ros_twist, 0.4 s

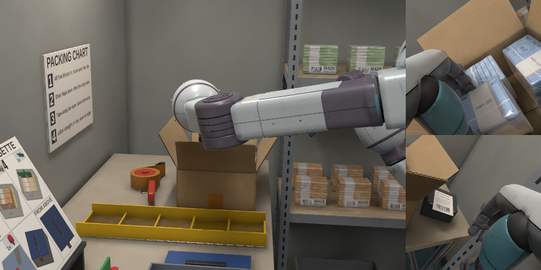R 434 -549 208, 20 -13 -97, 85 -47 24, 40, tips 21 28 153, 30 88 155, 6 88 154. L 734 -291 157, 1 -7 -100, -26 96 -7, 72, tips 22 -11 153, 30 -104 154, 6 -104 154. Base. Camera 107 1297 660, 36 -90 -25, -93 -37 1

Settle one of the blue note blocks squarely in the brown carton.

right_twist: {linear: {x: -0.003, y: -0.002, z: -0.010}, angular: {x: 0.00, y: 0.01, z: 0.00}}
right_gripper: {position: 0.040}
right_thumb: {thumb_x: 0.000, thumb_y: 0.000, thumb_z: 0.000}
right_index: {index_x: 0.000, index_y: 0.000, index_z: 0.000}
right_middle: {middle_x: 0.000, middle_y: 0.000, middle_z: 0.000}
left_twist: {linear: {x: 0.001, y: 0.001, z: -0.025}, angular: {x: -0.01, y: -0.01, z: -0.01}}
left_gripper: {position: 0.064}
left_thumb: {thumb_x: -0.002, thumb_y: 0.072, thumb_z: 0.008}
left_index: {index_x: 0.000, index_y: -0.048, index_z: 0.002}
left_middle: {middle_x: -0.002, middle_y: -0.027, middle_z: 0.002}
cmd_vel: {linear: {x: 0.000, y: 0.000}, angular: {z: 0.000}}
